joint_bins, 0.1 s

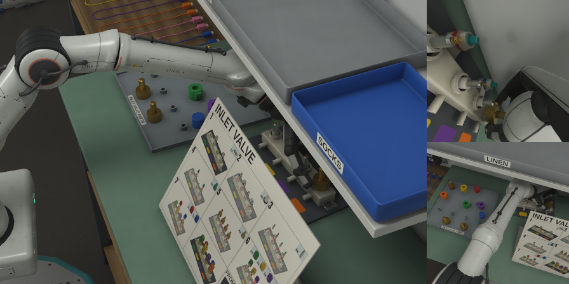R joints -1 36 75 -74 45 12, 838 -158 65, 3 -71 -70, 100 3 1, 27, tips 21 33 177, 22 99 178, 9 63 97, -14 59 85, -31 56 78. Torso joints 320. Base. Camera 407 -1131 1130, 14 72 -68, 98 -22 -3

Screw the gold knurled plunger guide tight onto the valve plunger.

129 124 137 116 116 137 47 128 128 128 128 128 128 128 127 129 128 128 129 128 128 129 128 128 128 128
